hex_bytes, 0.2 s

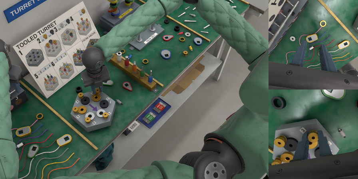R -142 1116 789, 0 100 0, 93 0 36, 21. L -443 966 688, 0 100 0, 97 0 -23, 29. Base. Camera 1198, 1 82 58, 100 -2 0

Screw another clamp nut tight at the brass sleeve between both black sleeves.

8008008007FF7FFD5DFFF800800800800800800BC2800800800
